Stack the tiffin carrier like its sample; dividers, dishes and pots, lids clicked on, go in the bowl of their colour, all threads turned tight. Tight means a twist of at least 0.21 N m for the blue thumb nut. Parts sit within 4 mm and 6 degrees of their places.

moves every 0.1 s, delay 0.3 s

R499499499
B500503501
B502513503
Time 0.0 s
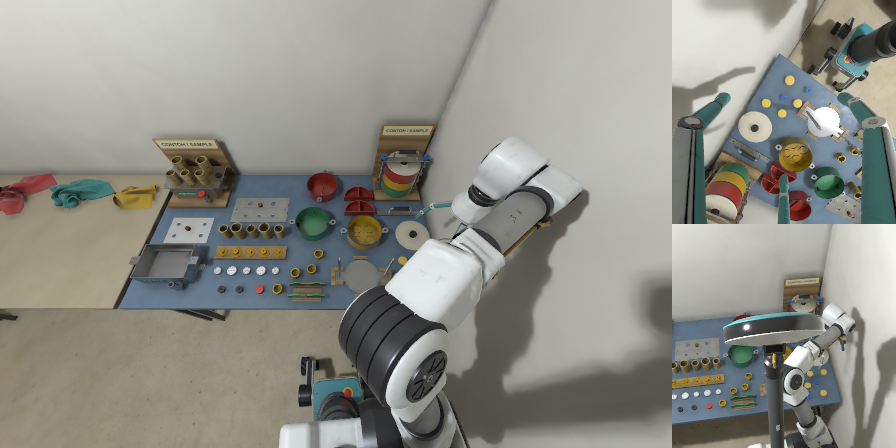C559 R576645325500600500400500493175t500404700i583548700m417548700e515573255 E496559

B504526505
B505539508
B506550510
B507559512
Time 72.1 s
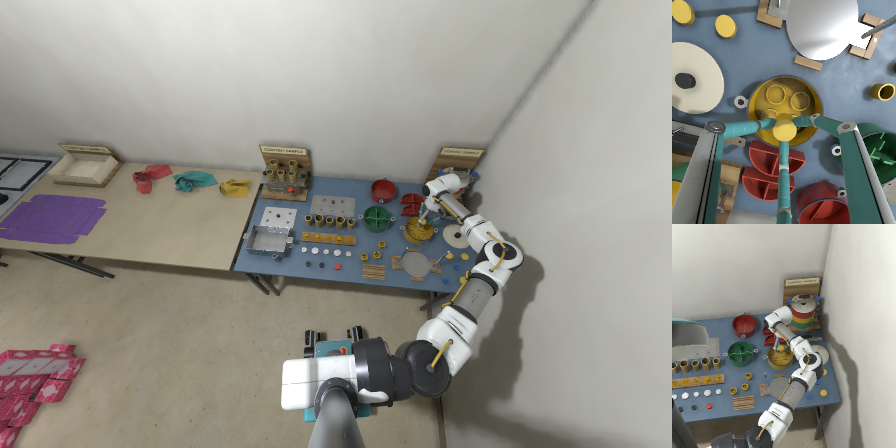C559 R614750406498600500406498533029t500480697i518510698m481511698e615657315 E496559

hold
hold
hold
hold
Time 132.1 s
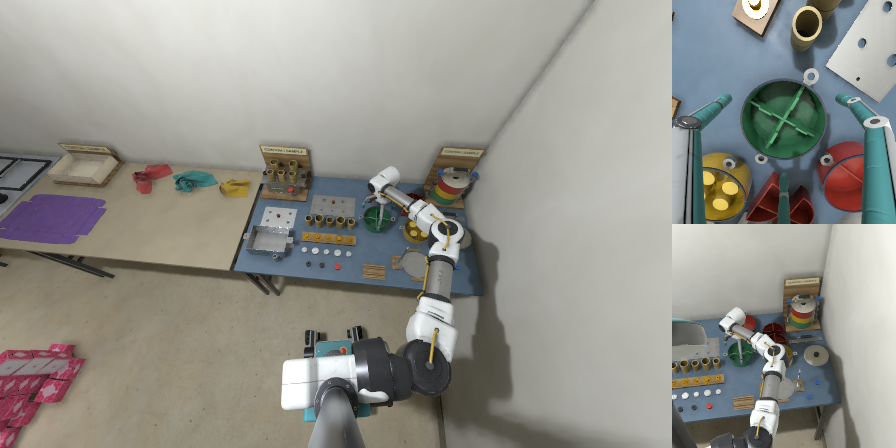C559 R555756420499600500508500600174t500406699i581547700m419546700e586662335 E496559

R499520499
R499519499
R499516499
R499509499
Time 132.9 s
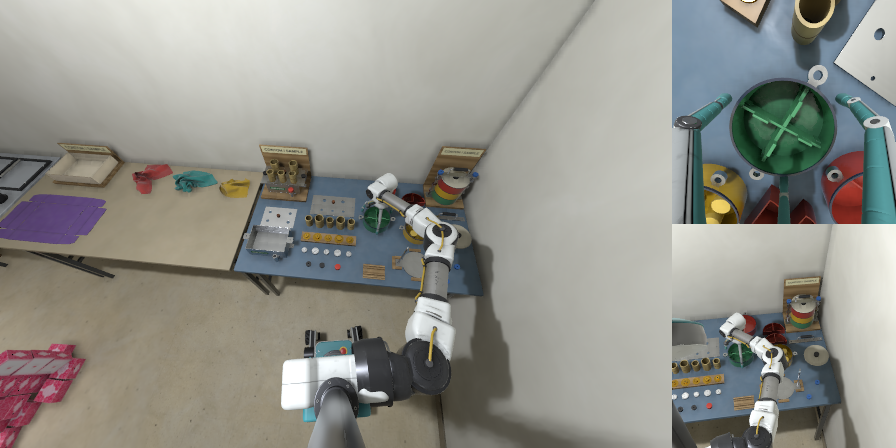C559 R555766420500600500508500600174t500406699i581547700m419546700e584667335 E496559

Rt500503500i498499500m502499500
Rt500505500i496498500m504498500
Rt500505500i496498500
Rt500505500i496498500m503498500
Rt500505500i496498500m503498500
Rt500505500i496498500m503498500
Rt500505500i497498500m503498500
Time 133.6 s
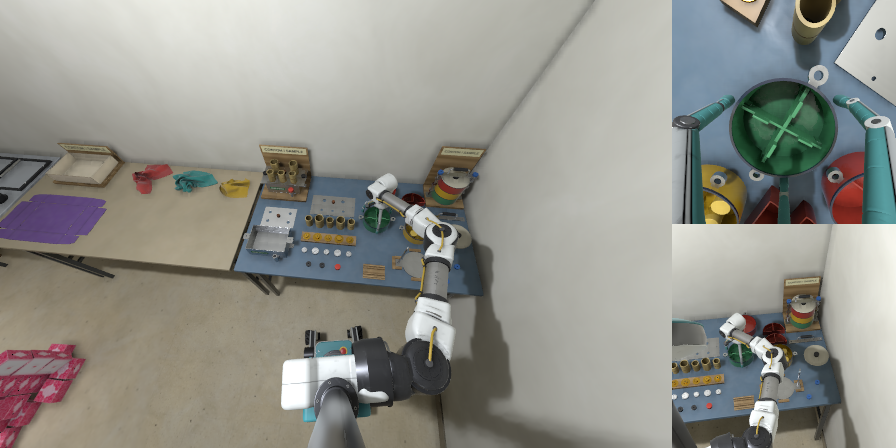C559 R555766420500600500508500600164t500412700i576544700m423544700e584667335 E496559

Rt500505500i497498500m503498500
Rt500501500i497498500m503498500
Rt500499500i497498500m503498500
Ri497498500m503498500
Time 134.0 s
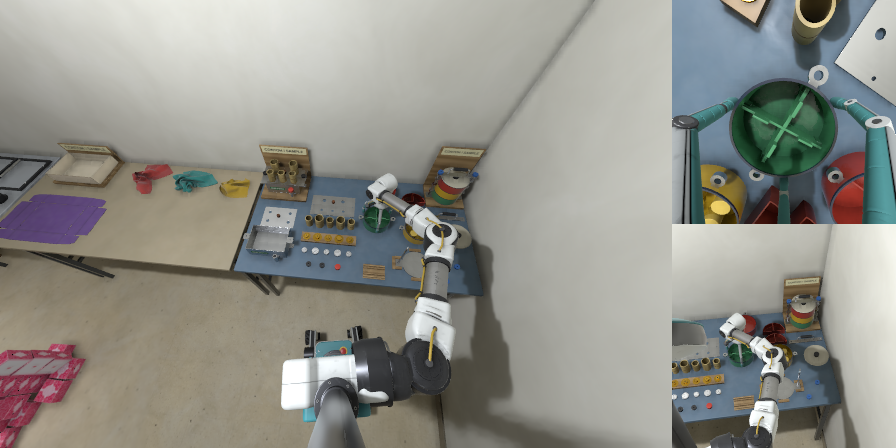C559 R555766420500600500508500600152t500419699i571541700m428542700e584667335 E496559

Ri501500500m503498500
Rt500505501i495497501m505498501
Rt500513502i485492502m514493502
Rt500519502i476487503m522488503
Rt500518502i476486503m524486503
R500497499
R500489498i477486502
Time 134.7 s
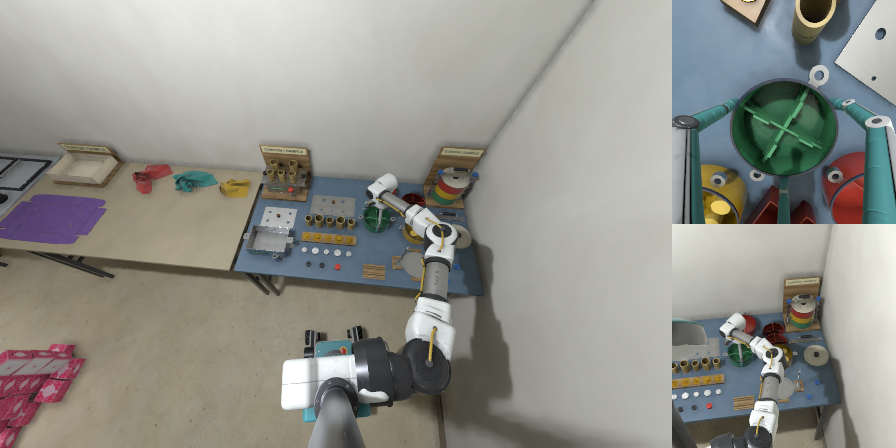C559 R555766420500600500508500600144t500422700i568539700m432539700e584667335 E496559

R502479496e504488501
R506464491i476487502
R512452484
R517443479
R520439477
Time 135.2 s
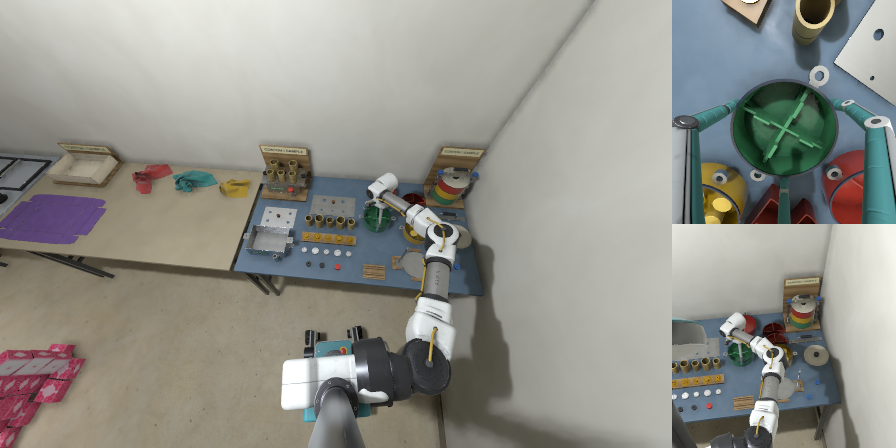C559 R556763419500600500508500600143t500422700i568539700m432539700e587663334 E496559

R521438476e532472481
R521439474
R525444470
R530451464
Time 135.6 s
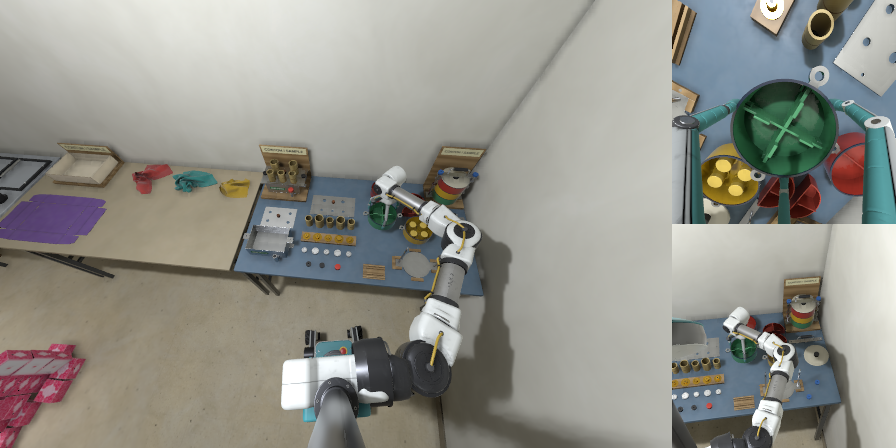C559 R562745413500600501508499600143t500422700i567539700m432539700e600654327 E496559

R537464458499501500500e540485462
R541476454
R543488450499501500500
R544494449
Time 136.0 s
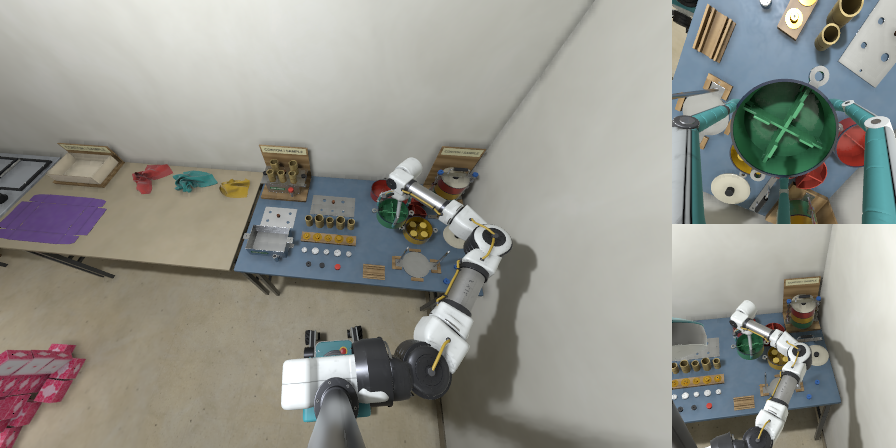C559 R571727403500600501508499600143t500422700i567539700m432539700e613646317 E496559

R545497449
R544498449499501500500
R540498450
R532499450e525508450
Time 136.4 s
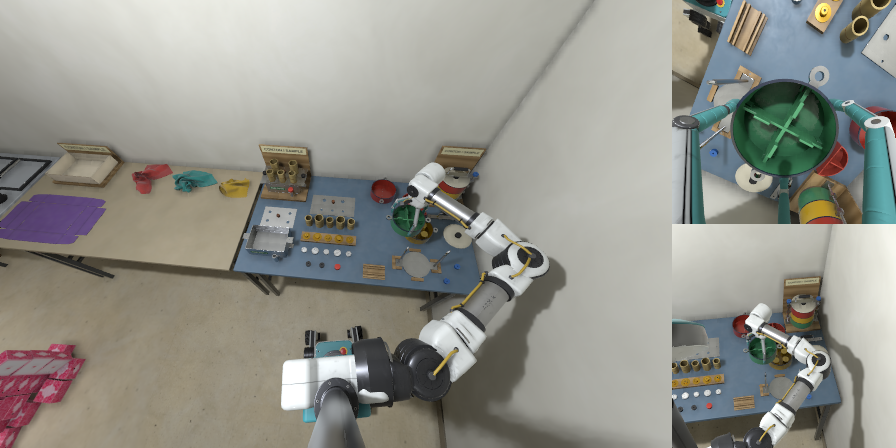C559 R586722386500600501509499600143t500422700i567539700m432539700e627646300 E496559

R520499451
R509499454500500499500
R501500460
R497500469
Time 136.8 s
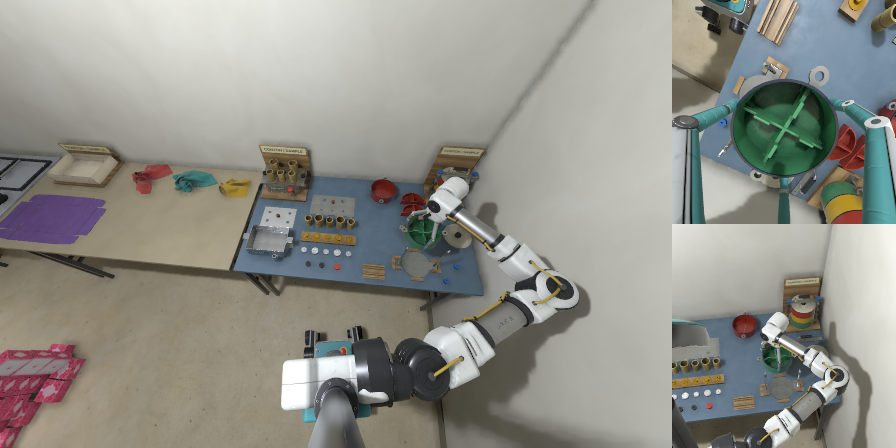C559 R599723370500600500510500600143t500422700i567539700m432539700e636650282 E496559

R497499481
Ri476488502m524487502
hold
hold
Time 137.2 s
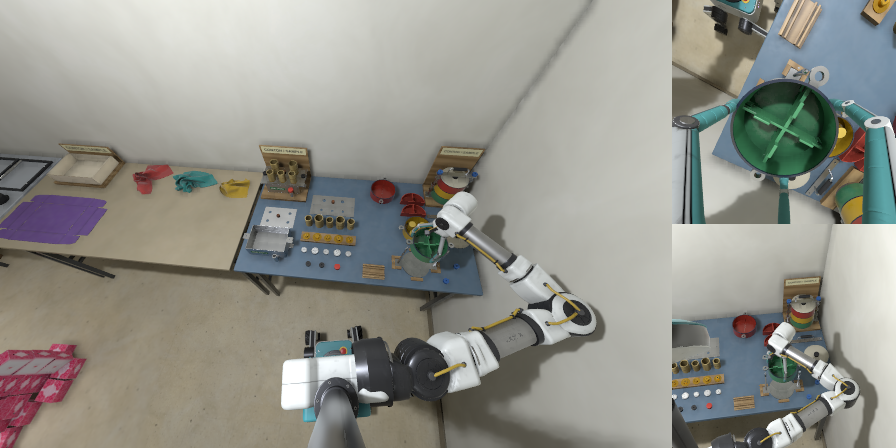C559 R601724357501600501510499600143t500422700i567539700m432539700e639653273 E496559

hold
hold
hold
R498502497500501501500
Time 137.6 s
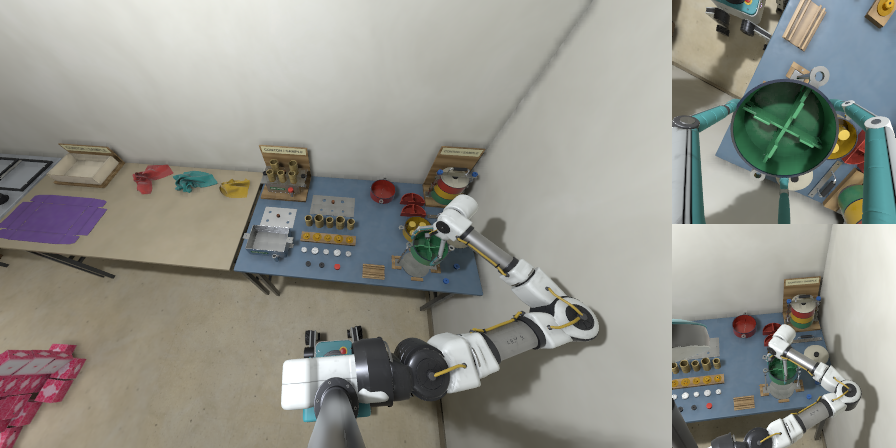C559 R601724356501600500510500600143t500423700i567540700m432540700e640653273 E496559

R497506496
R497509495
R498509497
R499509498
R499510499
R499509499
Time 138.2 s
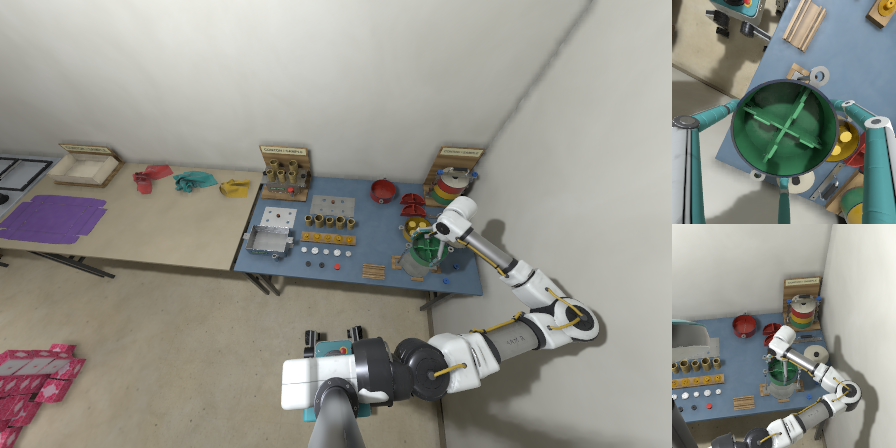C559 R600726356500600500511500599143t500423700i567540700m432540700e640653272 E496559

R499508499
R499506499
R499505498
hold
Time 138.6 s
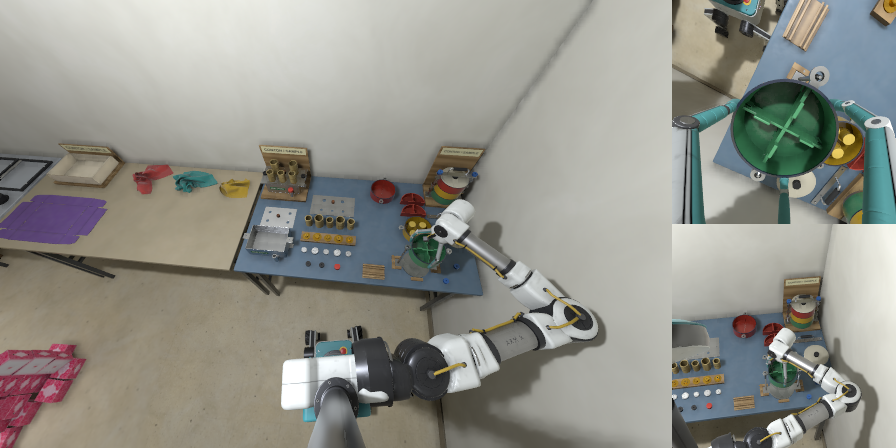C559 R600730356500600500511500599143t500423700i567540700m432540700e640654272 E496559

hold
hold
hold
hold
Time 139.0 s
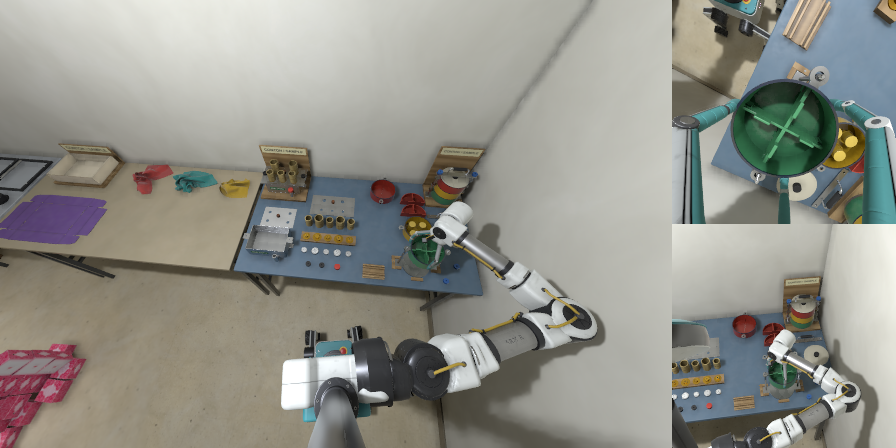C559 R600733355500600500511500599143t500423700i567540700m432540700e640654272 E496559

hold
R498497499
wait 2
R498506499
R498515499t499516502i475488502m523488502
R498525498
R499529498
R499532499t499515501m524487502
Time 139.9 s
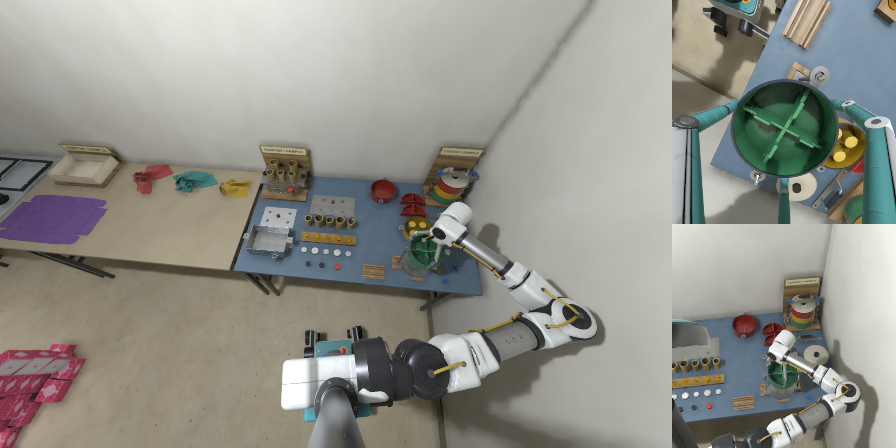C559 R600735356500600500510500599143t500423700i567540700m432540700e640655273 E496559

R499533499t499515501m525487502
R499533499t499515502i476486502
R498532499t499515502
R499532498t499515502
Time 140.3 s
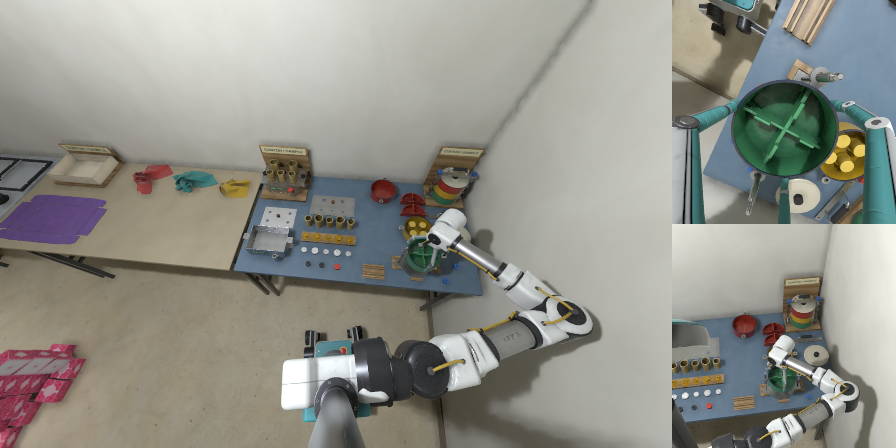C559 R600746356500600500511500599143t500423700i567541700m431540700e639656274 E496559

R499531498t499515502i475487502e499503505
R499526498t499515502e498502506
R499518499t498515502
R498512499t498515502
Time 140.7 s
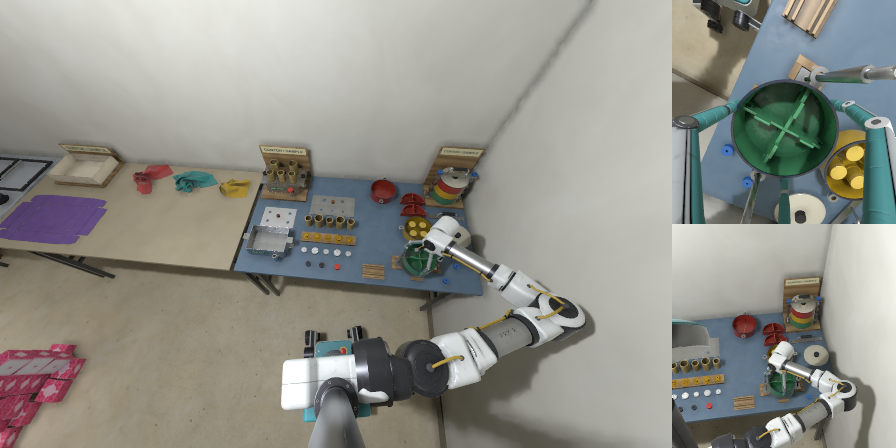C559 R600758355500600500510500599143t500423700i567540700m432540700e639658276 E496559

R499509499t498515502
Rt498515502m525488502
R499501499t498515502
Rt498515502
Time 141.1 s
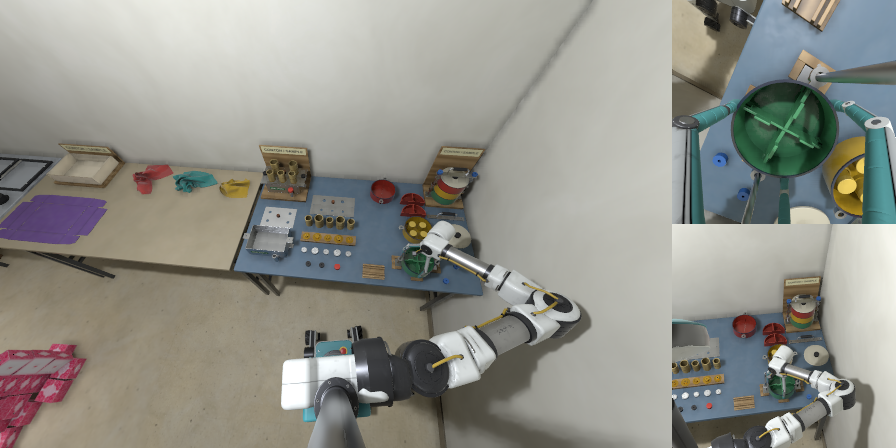C559 R600764355500600500510500599143t500423700i567541700m432540700e638659278 E496559

Rt498515502
Rt498515502i476487502
Rt499511501i482490502m519490502
Rt500504501i494497501m506497501
Rt500499500i501500500m499500500
Rt500499500i501501500m499501500
Rt500498500i501501500m499501500
Rt500498500i502501500m499501500
R499499499t500493500i505502500m495502500
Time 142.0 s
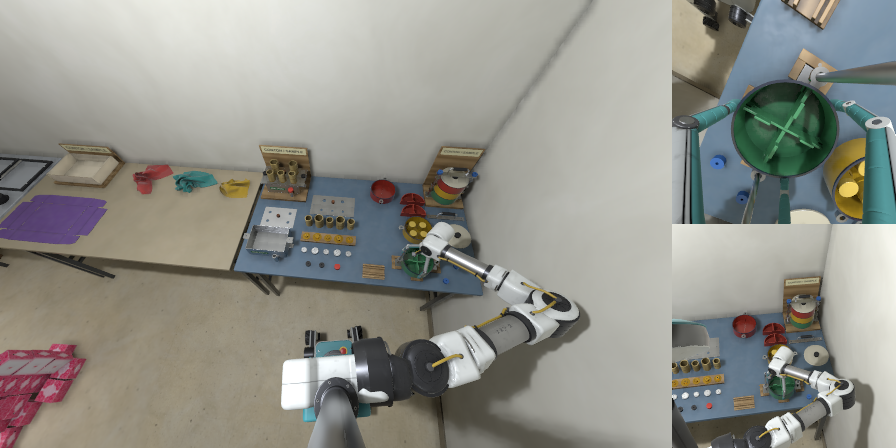C559 R600765355500600500511500599148t500421700i569542700m430542700e638659278 E496559

Rt500492500i506502500m493503500
Rt500494500m496501500
Ri502500500
R499497499t500499500
R499490499
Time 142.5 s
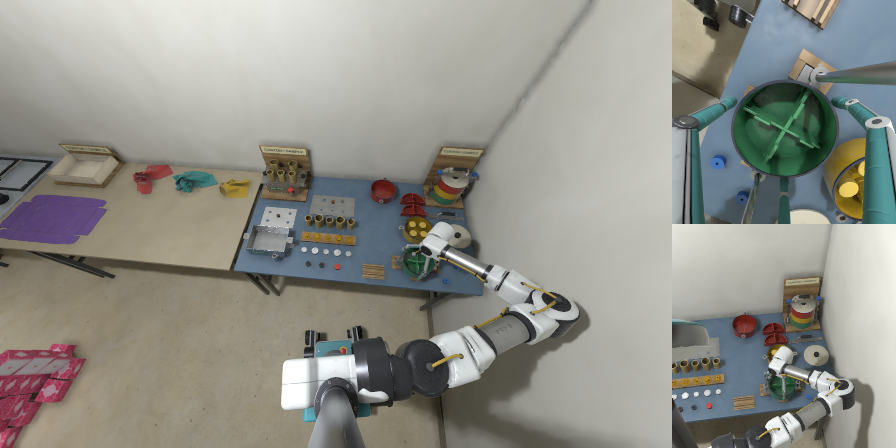C559 R600765355500600500511500599163t500412700i576544700m423545700e638659278 E496559

R499482499
R499475499
R499475499
R499482499
R499490499
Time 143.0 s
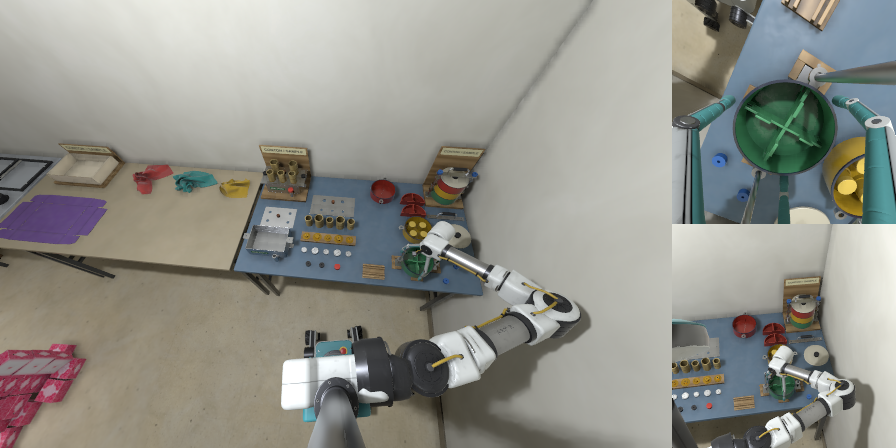C559 R600762355500600501511500599164t500412700i576544700m424544700e639658277 E496559

hold
hold
hold
hold
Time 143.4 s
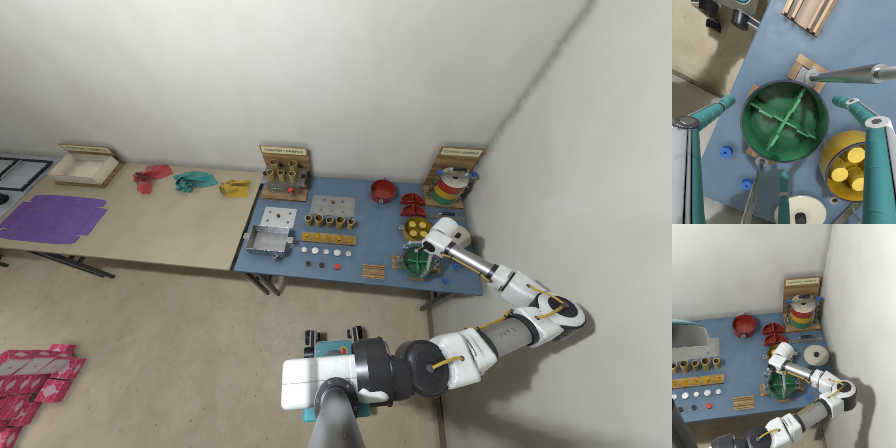C559 R600756356500600500511500599164t500412700i576544700m424544700e639658276 E496559

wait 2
R500494507t500495500i505503500m495503500
R502489518
R505483533
R508480545500499500500e488492534
R510482554
R511486559
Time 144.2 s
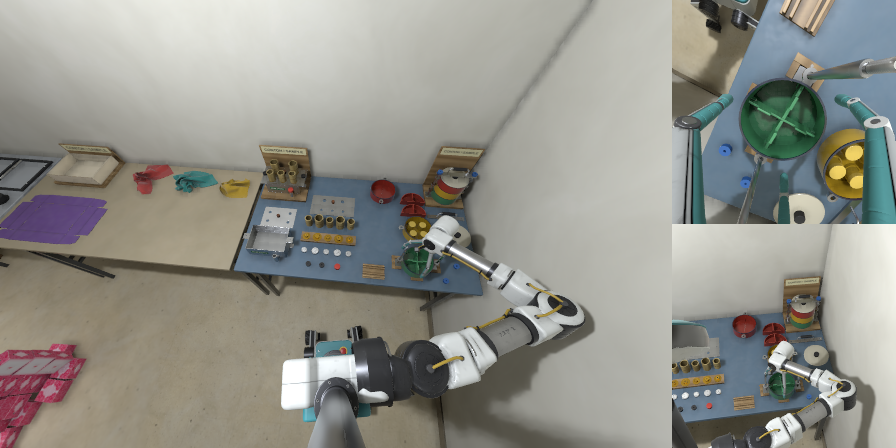C559 R601754359500600500511500599174t500407700i581547700m419547700e638657280 E496559

R511494561
R511503561500499499500
R511511558e466503551
R510517552501499499500
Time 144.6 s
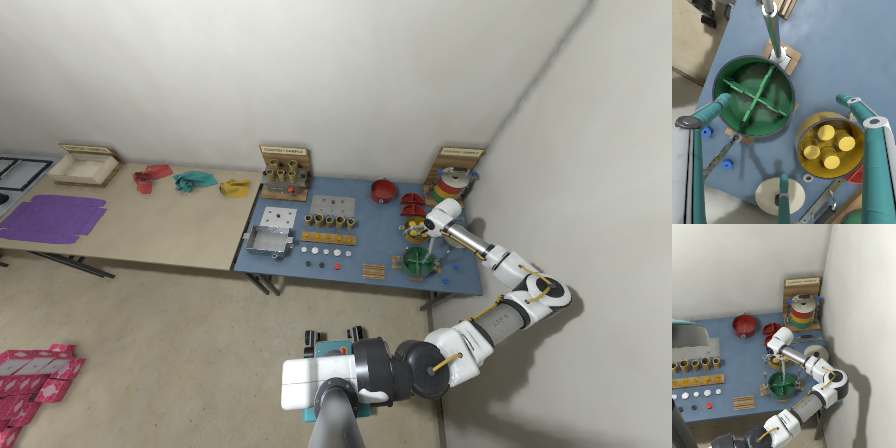C559 R604749377499600500510500600175t500406700i581547700m419547700e631654294 E496559

R508516540
R505513527
R503507515
hold
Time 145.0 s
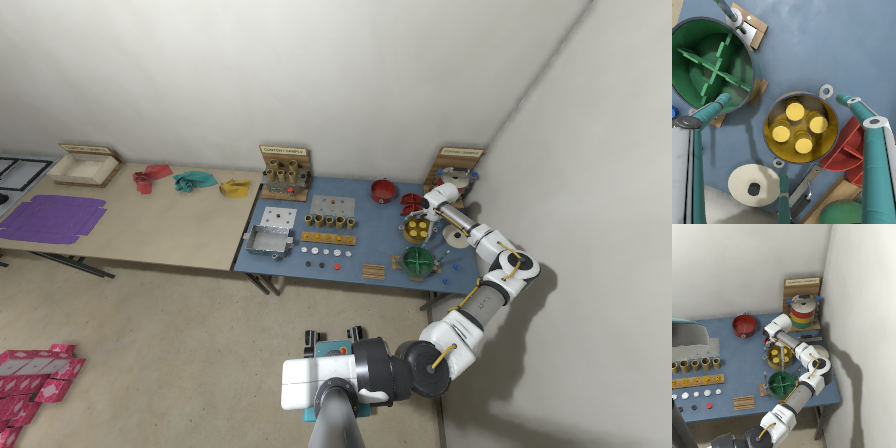C559 R608754397499600499509501600175t500406700i581547700m419547700e620656310 E496559

hold
hold
hold
hold
